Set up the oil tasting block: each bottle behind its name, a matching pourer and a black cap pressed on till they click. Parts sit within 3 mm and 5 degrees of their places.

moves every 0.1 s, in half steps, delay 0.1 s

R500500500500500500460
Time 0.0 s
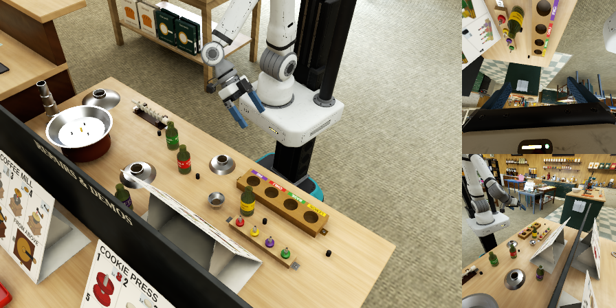C546 R523694478556568452550519585110e542597557

R491502507499498504460
R474508514498496512460
R453514527497492522460
R436520537496488530460
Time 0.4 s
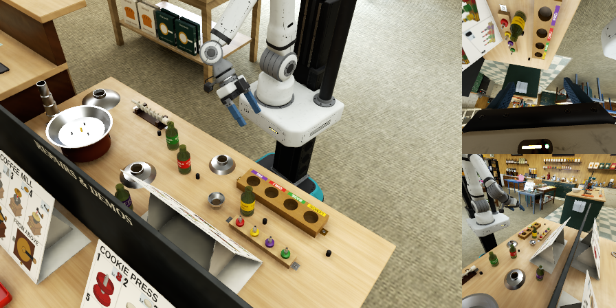C546 R520695479553570453547522585090e542597557

R425522543497484536460
R418524547500484538500
R418526549502486539500
R418526549503486537500
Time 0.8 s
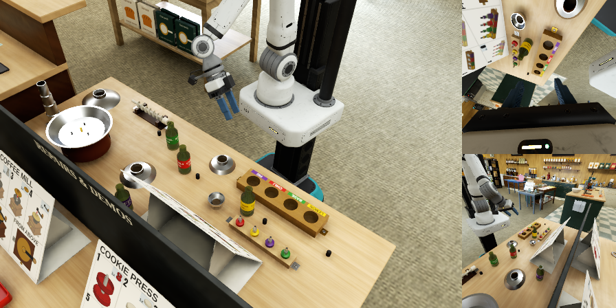C546 R505700488540581456532533589054e541597558

R418526547505484537500
R418526547509484538500
R420526547511484538500
R420526549511484538500
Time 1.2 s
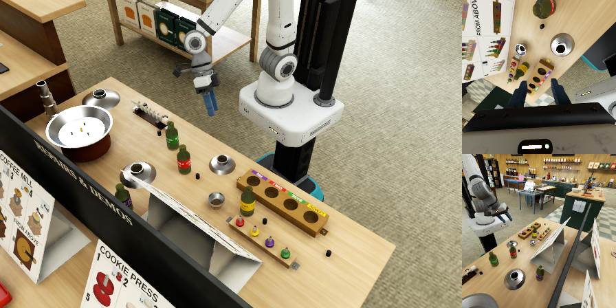C546 R488705497522590462514536592046e539597558

R420526547511482536500
R420528547513482536500
R421528545515480535500
R423528545515480533500
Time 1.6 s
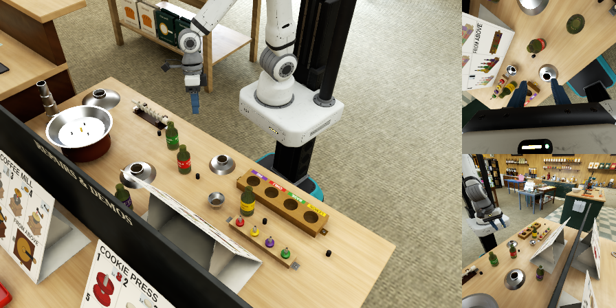C546 R472710507503596471494530595046e536597558

R425530545517480533500
R427532546517480533500
R427538544518480531500
R425546543518480529500
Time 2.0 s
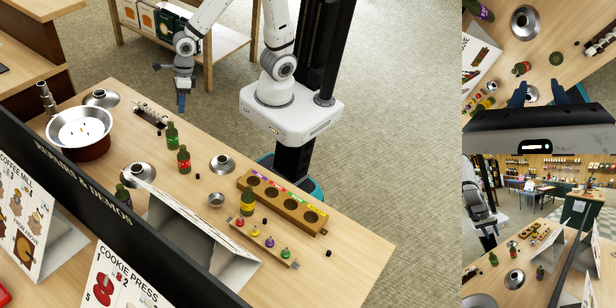C546 R457716516486597481475515596046e531598556

R438550537517482525500
R458548524513484518500
R480534513508490511500
hold
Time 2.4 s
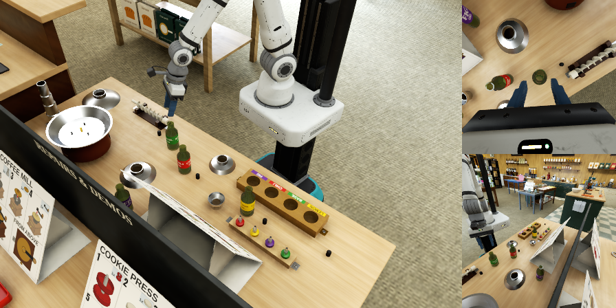C546 R446726522473596488463501593046e521601553

hold
hold
hold
R503518496
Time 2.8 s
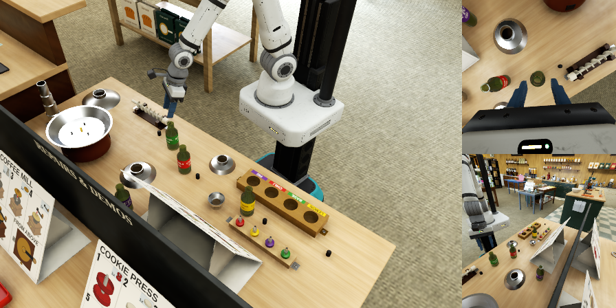C546 R446726522472595489462500593046e519601553

R507534495
R507550493
R507552495500498500500
R505550497
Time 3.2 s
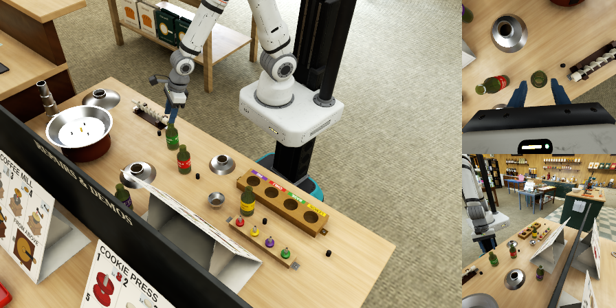C546 R447734521472595489462500593046e515603551

R502542498
R500534500
R502528500
R502516500
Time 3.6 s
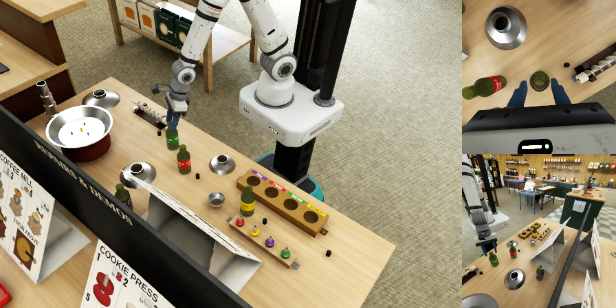C546 R447742521472595488461500592046e508607547

R500506500
hold
hold
R500500500500500500460
R500498500500500500460
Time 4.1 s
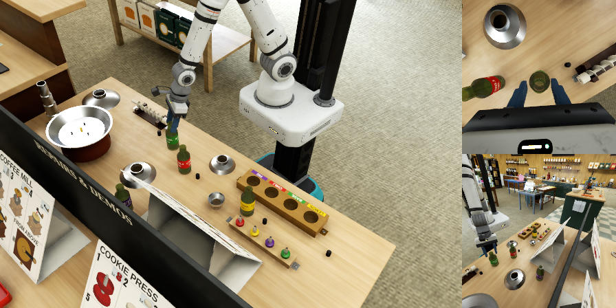C546 R447744521472595488461500592046e506608547

R500498500500500500460
R500500500500500500461
hold
hold
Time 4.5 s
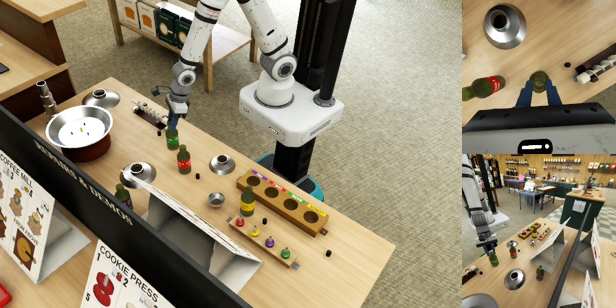C546 R447743521472595488461500592025e507607547

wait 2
R500488500
R500466500
R503440496500498502500
R511422492500496500500
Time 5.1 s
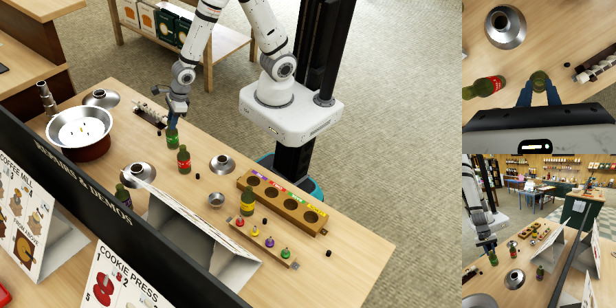C546 R447741521472595488461500592025e509606548

R527420482500492500500
R545424466500486500500
R564436453500480500500
R578446441500476500500
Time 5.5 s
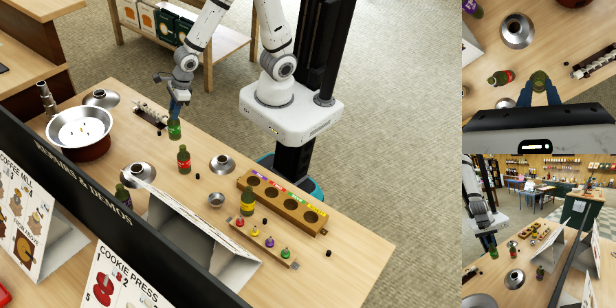C546 R452726518473595487457500590025e524600552

R587460434500472500500
R593472431500468500500
R597482430498466500500
R597488430498464498500
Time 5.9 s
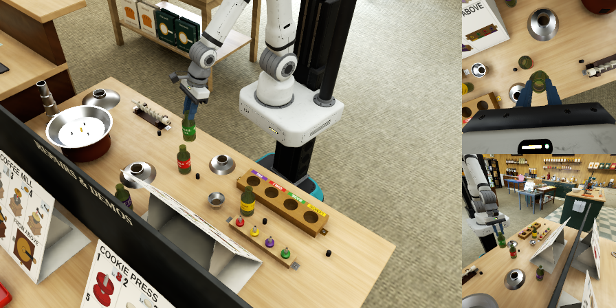C546 R469717505475595483441499580025e538597556

R598492428498464498500
R598496428500464498500
R600500428500462500500
R600504428498462500500
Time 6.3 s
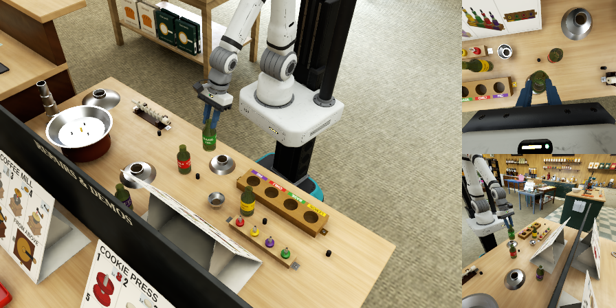C546 R489715491480595477423499564025e544597558

R600506428498462498500
R598508428498464498500
R598510428500464498500
R600512428500464500500
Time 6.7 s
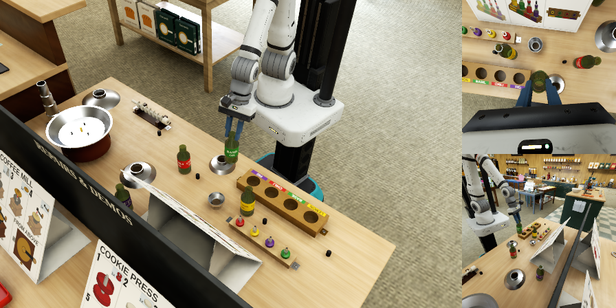C546 R509716477487595473409499542025e545597555

R600514428498466500500
R600518428498468498500
R597518430498470498500
R597522430500470498500
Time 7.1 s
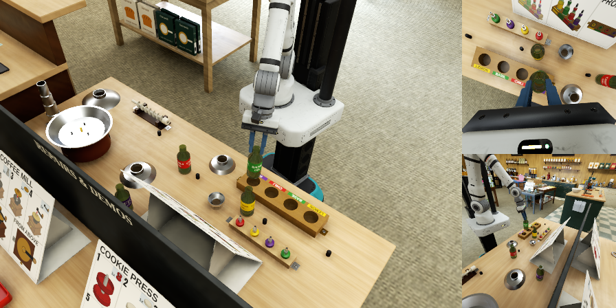C546 R529719463493595470402499520025e545598546

R595524431500472500500
R593528433500476500500
R577530443498480498500
R557532458498486498500
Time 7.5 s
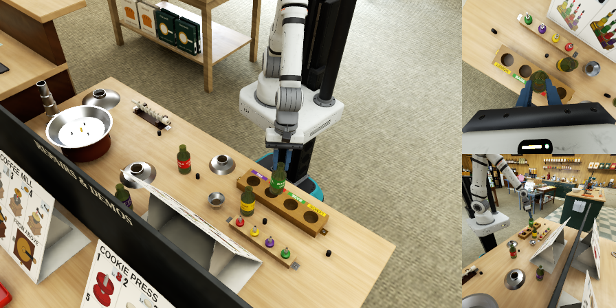C546 R548723450498595470400499501025e549601532

R532526476498492498500
R514514490
hold
hold
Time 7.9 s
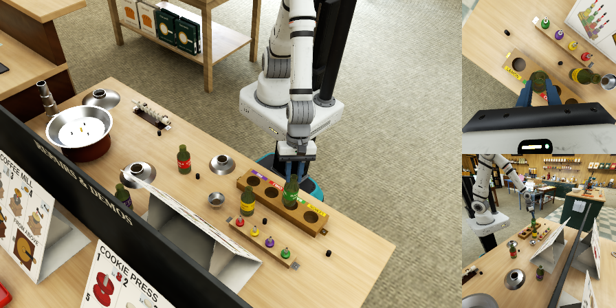C546 R556728444502595470400500494025e551604525

hold
R510502503
R517506509
R517512511
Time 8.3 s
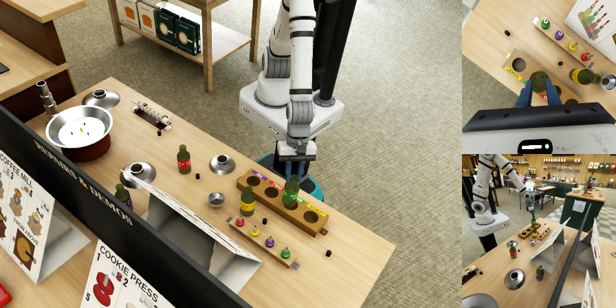C546 R556728444502595469400500495025e551604525

R509516507
R502512502
hold
hold
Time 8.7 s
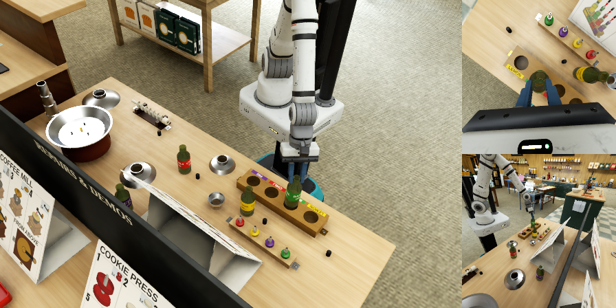C546 R559731445502595469400500494025e552605524

hold
R500502500
R502506502
R502508502
R500510502
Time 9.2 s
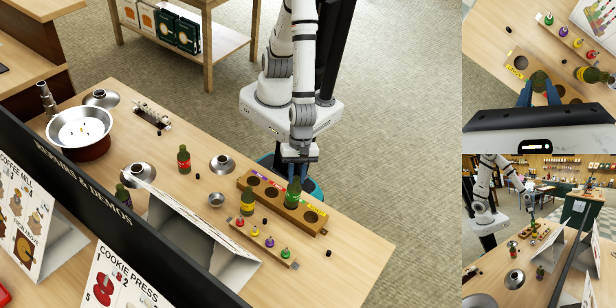C546 R559732445502595470400500495025e552605523

R500510500
R500512500
R500510500
R500510502
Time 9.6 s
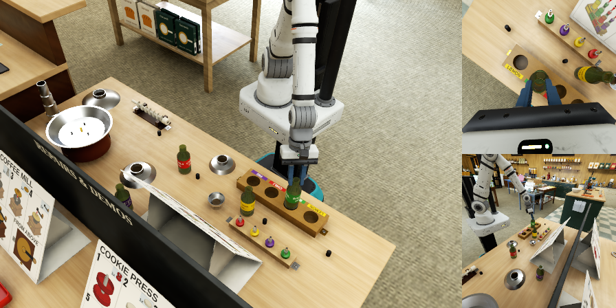C546 R559734445502595469400500495025e552606521

R500510500
R500512500
R500512500
R500512502
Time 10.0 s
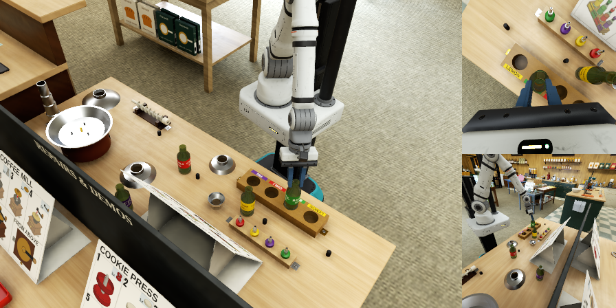C546 R559736445502595469400500495025e552607519

R500510502
R500510500
R500512500
R500512500
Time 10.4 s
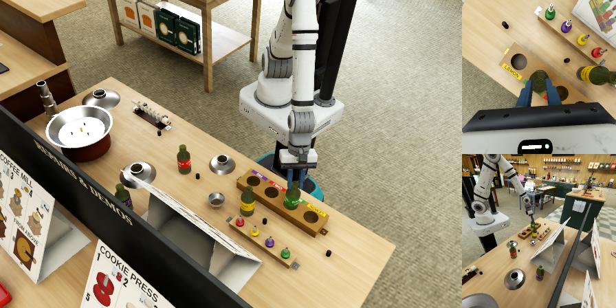C546 R559739446502595469400500495025e553608518

R500512502
R500510500
R500512502
R500498500
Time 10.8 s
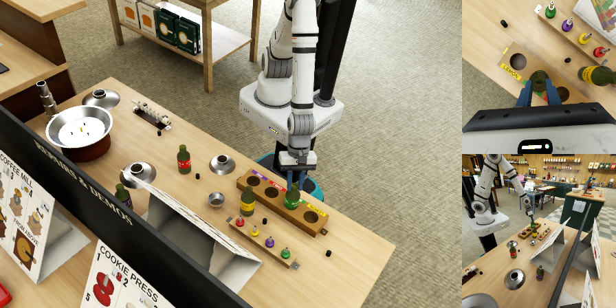C546 R559741446502595469400500495025e553609516

hold
hold
hold
hold
hold
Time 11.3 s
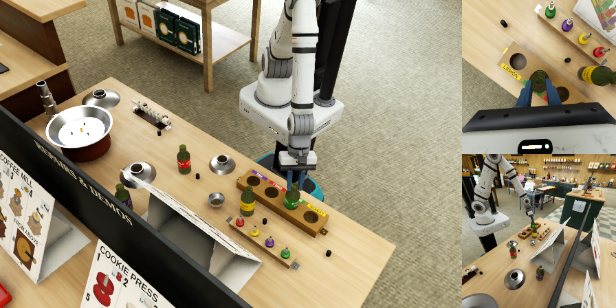C546 R559741446502595470400500495025e553609516

R500500500500500500510
R500500500500500500509
hold
hold
R500492500500500500512
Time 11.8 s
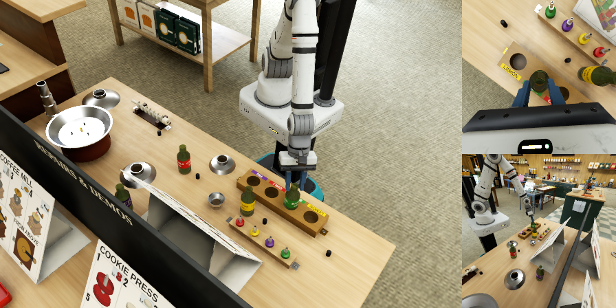C546 R559741445502595470400500495034e553609516

R500472500
R493452505
R474442514500506500500
R448446525500512500500
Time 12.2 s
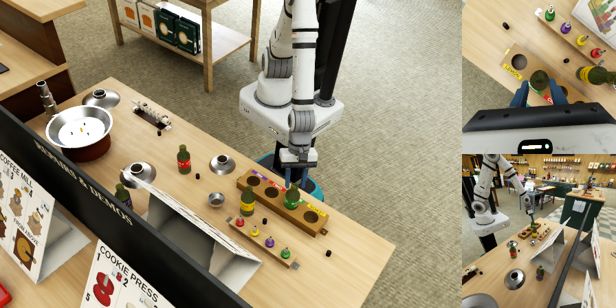C546 R558736446502595469400500494044e552607520

R422456537500520500500
R404466546502524500500
R395478551502528500500
R393486551502528502500
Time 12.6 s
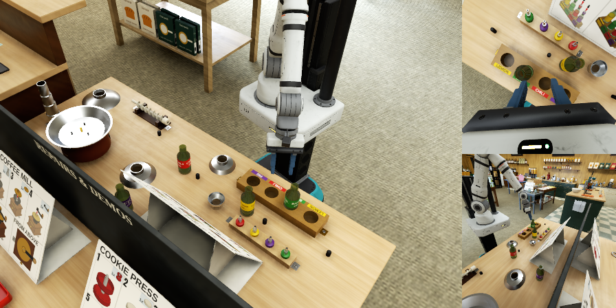C546 R544727453498595470400500506046e547602532

R393492553500530502500
R391494553500532502500
R391496553502532500500
R389500552502532500500
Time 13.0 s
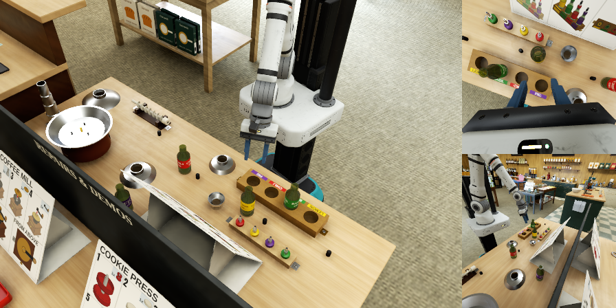C546 R523724463492595470404500526046e542600540

R391502553502534502500
R391504555500534502500
R391506553500534502500
R389510554502534500500
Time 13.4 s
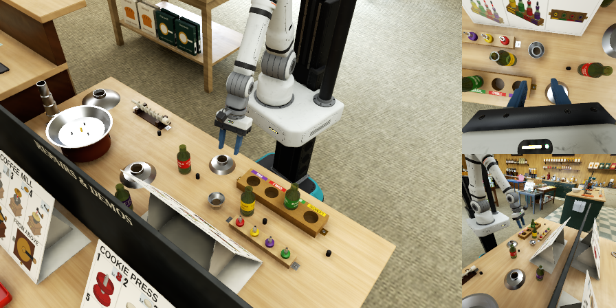C546 R501724473486595473412500547046e538599543

R389512552502532500500
R391514553502532500500
R395518551500530502500
R406524547500526502500
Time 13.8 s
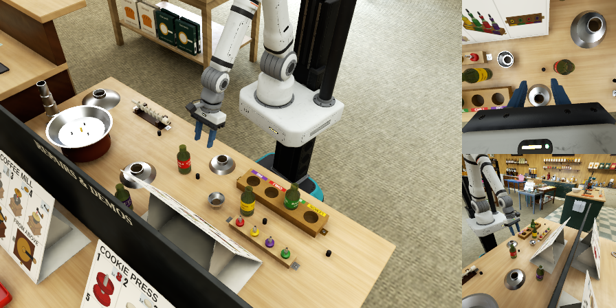C546 R479727484481596478425501566046e530601543

R430528534502518502500
R454526522502512502500
R478516509
hold
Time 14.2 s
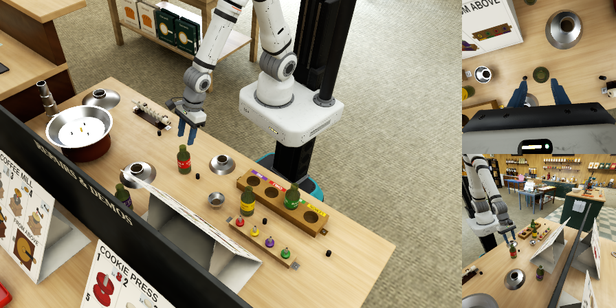C546 R464732491478596481434500575046e521603541

hold
hold
R497516495
R495530493500500498500
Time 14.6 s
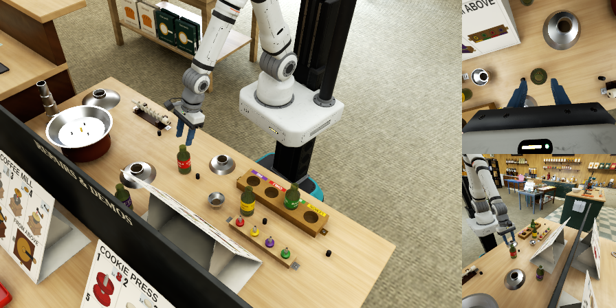C546 R463732491477595481435500576046e520604540

R495540493
R496536497
R500534500
R502530500
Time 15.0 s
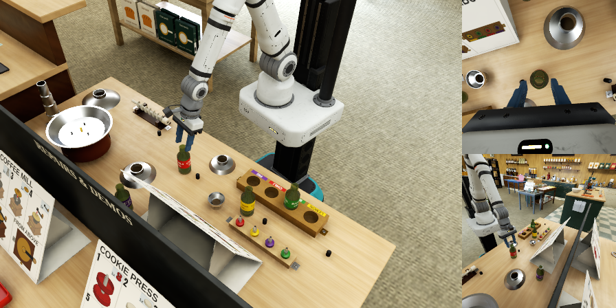C546 R462739490478596481435500576046e515607536

R500518500
hold
hold
hold
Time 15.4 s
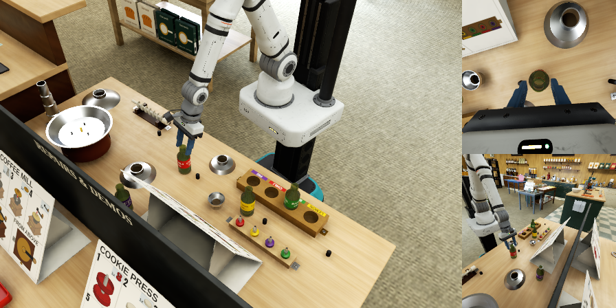C546 R462743490478596481435500576046e512608534

hold
R500500500500500500460
R500500500500500500460
R500500500500500500460
R500500500500500500460
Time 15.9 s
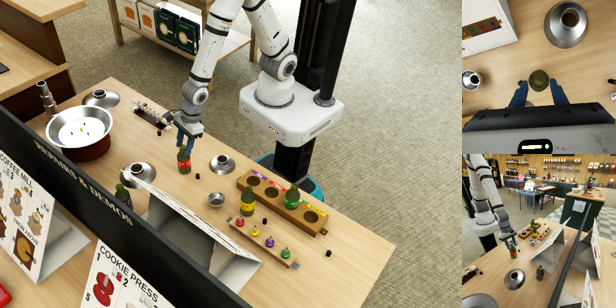C546 R462743490478596481435500576038e512608534

R500500500500500500466
hold
hold
hold
R500488500
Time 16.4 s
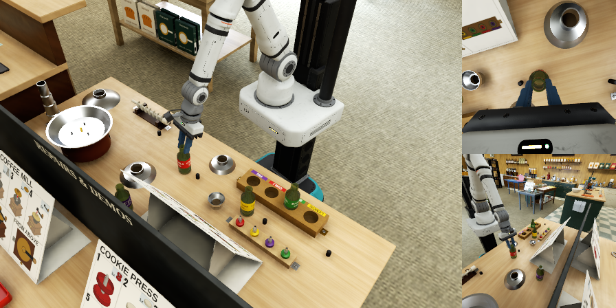C546 R462743490478596481435500576025e512608534

R500466500
R507440497500498500500
R519424493500494500500
R541424484500490500500
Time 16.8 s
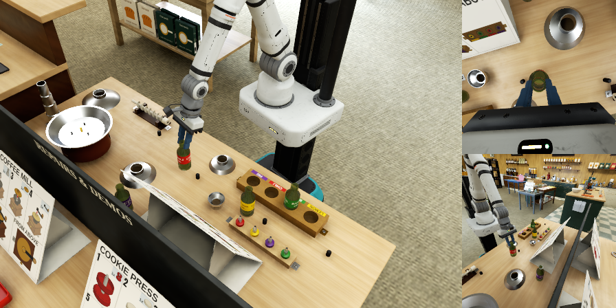C546 R463735490478596481434500575025e516606537

R565434473500484500500
R586450464500478500500
R599466460500472500500
R607478457500470500500
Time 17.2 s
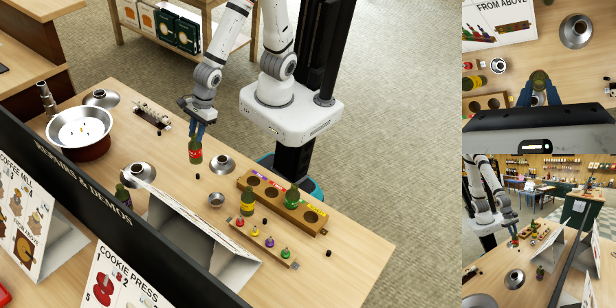C546 R477723484480596479426500567025e530600544

R610486456498468500500
R612494456498468500500
R612500456498466498500
R612506456500466498500
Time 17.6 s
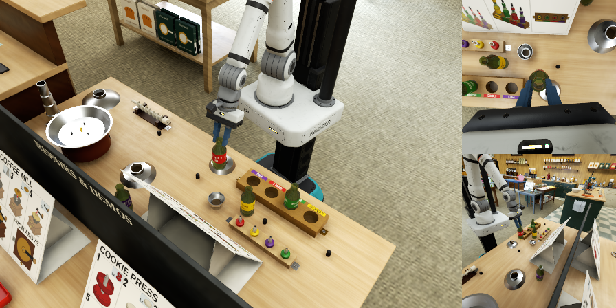C546 R499721476485595474413499549025e539598547

R612508456500466498500
R612512456500464500500
R612516456500464500500
R609522458500466498500
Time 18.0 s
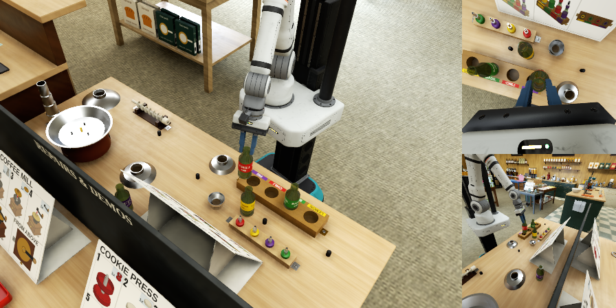C546 R521722467491596472404499527025e543598545

R605526459498470498500
R588530467498474498500
R562532475500482500500
R534526487500490498500
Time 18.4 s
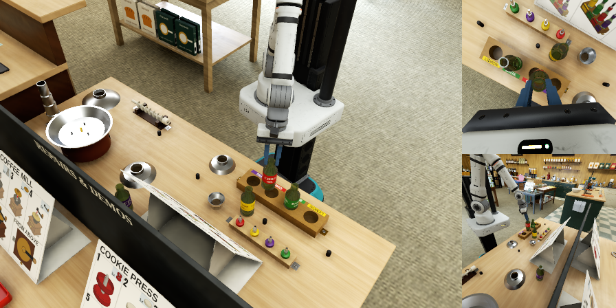C546 R541728460497596471400500508025e546600537

R513514494
hold
hold
R500500500
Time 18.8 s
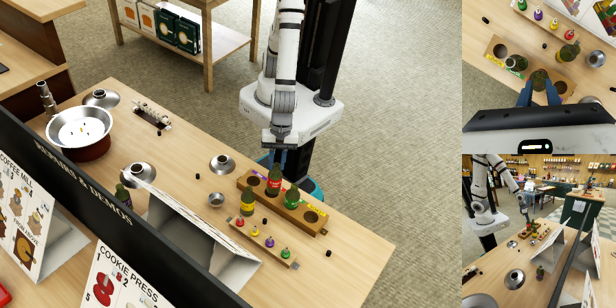C546 R543730459499596470400500505025e547601533

hold
R498504500
R496508499
R494510499
R496510501
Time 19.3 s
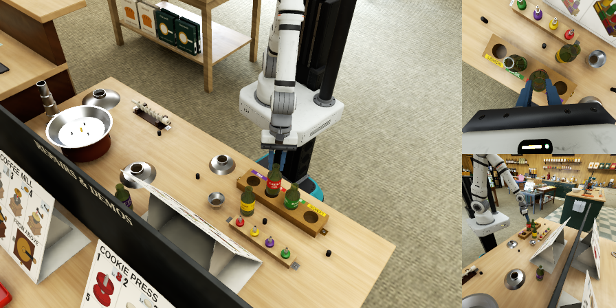C546 R543731458499596471400500506025e547602532

R498510502
R500510502
R500510500
R500512500
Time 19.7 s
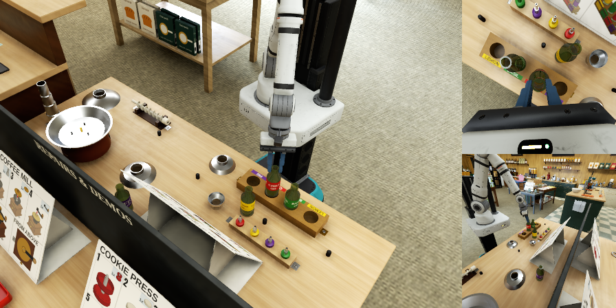C546 R542734459499596471400500505025e546602530

R500512500
R500512500
R500510500
R500510500
